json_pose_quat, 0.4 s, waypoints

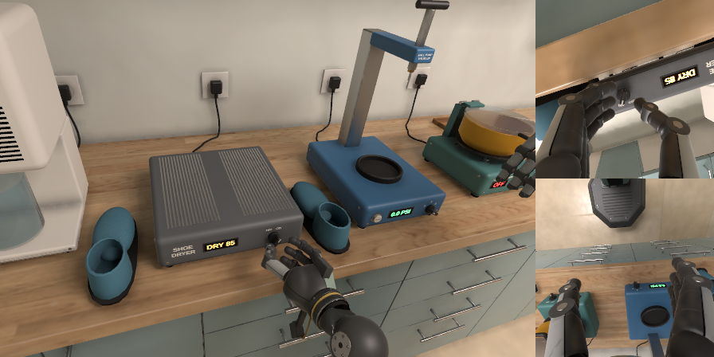R 334 43 236, 0 0 -100, 0 100 0, 126, tips 0 -75 145, 23 74 147, 0 74 147, -23 74 147. L 441 491 50, 97 9 -21, 0 92 39, 26, tips 0 23 145, 23 -21 147, 0 -21 146, -23 -21 146. Camera 48 692 525, 76 -31 -57, -32 -94 8
{"right": {"position": [0.334, 0.043, 0.236], "rotation": [0.001, 0.000, -1.000, 0.000], "gripper": 0.126, "thumb": [0.000, -0.075, 0.145], "index": [0.023, 0.074, 0.147], "middle": [0.000, 0.074, 0.147], "ring": [-0.023, 0.074, 0.147]}, "left": {"position": [0.441, 0.491, 0.050], "rotation": [0.607, 0.124, 0.769, 0.156], "gripper": 0.026, "thumb": [0.000, 0.023, 0.145], "index": [0.023, -0.021, 0.147], "middle": [0.000, -0.021, 0.146], "ring": [-0.023, -0.021, 0.146]}}

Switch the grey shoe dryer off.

{"right": {"position": [0.334, 0.044, 0.235]}, "left": {"position": [0.465, 0.492, 0.046], "rotation": [0.607, 0.124, 0.769, 0.157], "gripper": 0.027, "middle": [0.000, -0.021, 0.147], "ring": [-0.023, -0.021, 0.147]}}
